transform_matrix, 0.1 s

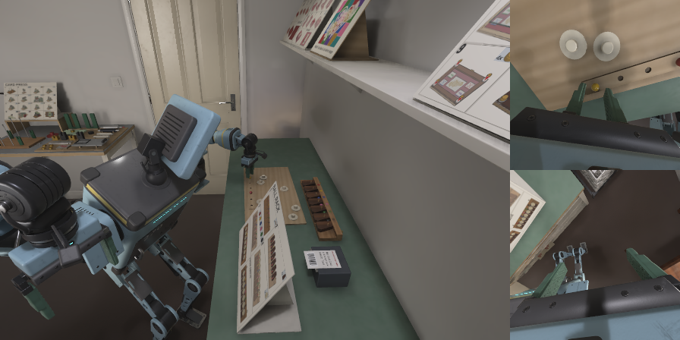R 376 -381 385, 0 0 -100, 0 -100 0, 110. L 186 581 45, -2 2 -100, -2 -100 -2, 34. Base. Camera 794 -489 793, -41 76 -51, 88 47 0
right matrix: 1.000 0.001 0.001 0.376 0.001 -1.000 -0.001 -0.381 0.001 0.001 -1.000 0.385; gripper: 0.110
left matrix: 1.000 -0.018 -0.018 0.186 -0.017 -1.000 0.016 0.581 -0.019 -0.016 -1.000 0.045; gripper: 0.034
base: 0.000 0.000 0.000

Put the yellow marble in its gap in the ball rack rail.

left matrix: 1.000 -0.017 -0.018 0.186 -0.017 -1.000 0.016 0.581 -0.018 -0.016 -1.000 0.032
